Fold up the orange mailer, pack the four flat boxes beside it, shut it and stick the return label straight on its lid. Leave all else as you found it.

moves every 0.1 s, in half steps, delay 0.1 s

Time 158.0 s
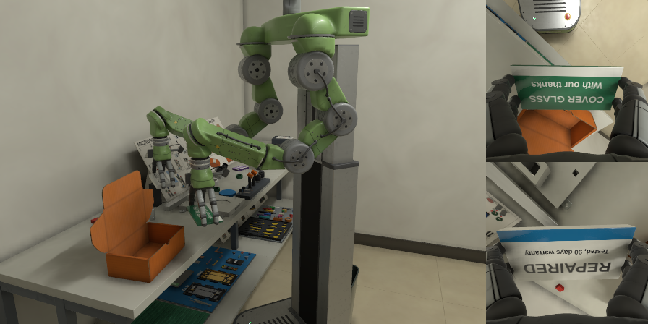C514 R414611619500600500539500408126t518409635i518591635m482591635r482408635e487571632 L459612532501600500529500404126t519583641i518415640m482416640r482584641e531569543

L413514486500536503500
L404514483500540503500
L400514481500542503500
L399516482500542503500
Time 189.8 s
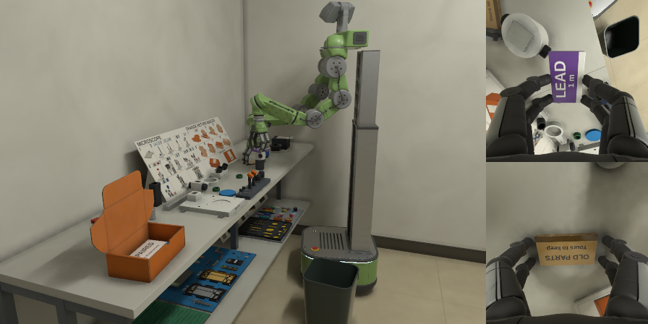C514 R512644818500600500415500447100t519443647i518559647m482558647r482440646e585573843 L516611757499600500566501425044t519529646i518470646m482471646r482530646e590572761

Rt500506500i500488500m500488500r500513500
Rt500493500i500501500m500501500r500513500
Rt500499501i500493501m500492501r500508501
Rt500506501i500485501m500484501r500516501
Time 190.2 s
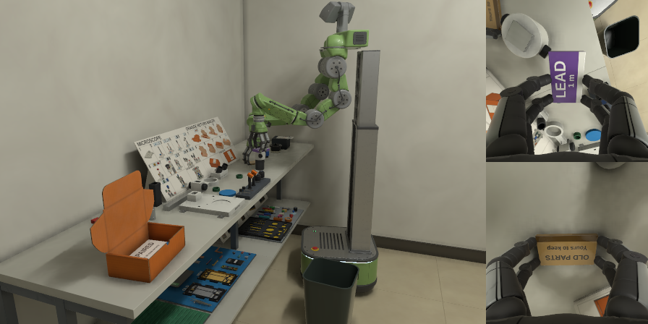C514 R512644818500600500415500447095t519443647i518555646m482554646r482447646e585573843 L516611757499600500566501425044t519529646i518470646m482471646r482530646e590572761

Rt500514501i500475500m500475500r500524500
Ri500477499m500476499
Rm500478499
Ri500480499
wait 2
R504490504 L501490510500506500500
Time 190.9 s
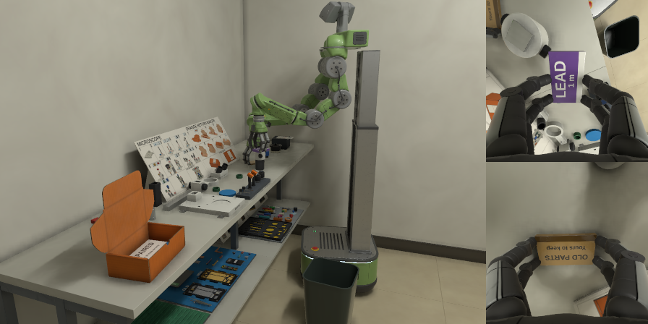C514 R512643817499600500415499447088t519447647i518551647m482551647r482447646e585573843 L516611757499600500566501425044t519529646i518470646m482471646r482530646e590572761

R504472504e499502501 L498478521500514500500e496480504
R501448501e500496500 L495466532500522500500e494464508
R503432500e497496500 L497458544500530500500e494456511
R504416502e496498498 L508460561500540500500e502456514
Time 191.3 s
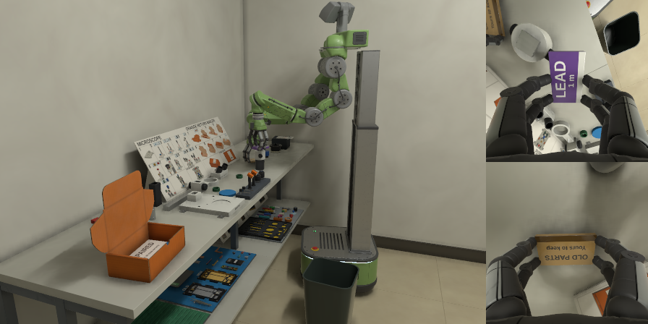C514 R512636818500600500415499447088t519446647i518551647m482550647r482447646e585573844 L515606762499600500556501417044t519529646i518470646m482471646r482530646e589566762

R508408509e492500497 L517468577500548500500e512464519
R523412528501488499500e493500501 L531482589500552500500e521478519
R542428551501474499500 L545496592500552500500
R557456570500464500500 L561506583500550500500
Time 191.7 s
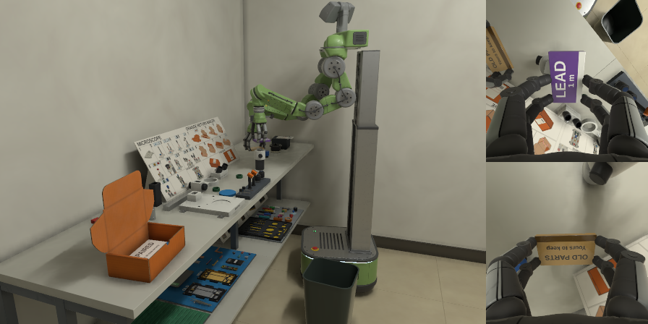C514 R515618821500600500419500442088t519446647i518551647m482550647r482447646e588575846 L519601778500600500524500403044t519529646i518470646m482471646r482530646e594561766

R567478583500460500500 L573512569500544500500
R571488587501456499500 L586520545500534500500
R571490587501456499500 L595528526501524499500
R569492586503456497500 L597530516501518499500
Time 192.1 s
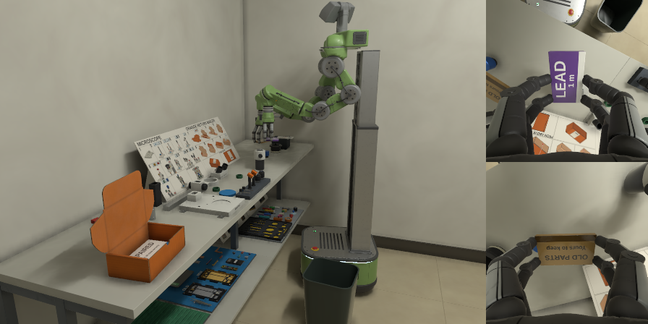C514 R529613838499600499440498420088t519447647i518551647m482550647r482447646e602579854 L536604791499600500494499400044t519529646i518470646m482471646r482530646e608564765

R569494586503456497500 L593530512501518499500
R569494586501456499500 L576524508501514499500
R567492583501458499500 L555518506499510499500
R553494568501466499500 L528508504
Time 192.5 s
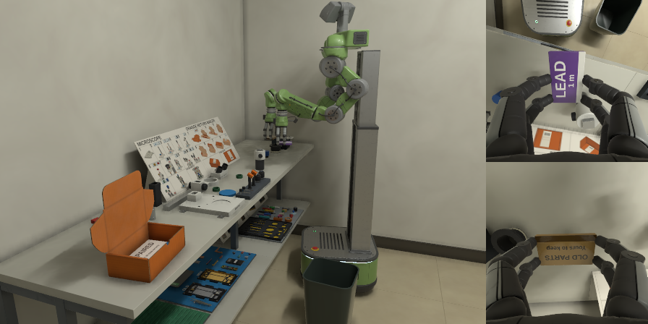C514 R543612856499600499467499406088t519447647i518551647m482550647r482447646e617577859 L553610793499600500483500402044t519529646i518470646m482471646r482530646e621567759

R538496549503476497500
R523498528503486497500 L501500499501500499500
R511500512501494499500
R504500504
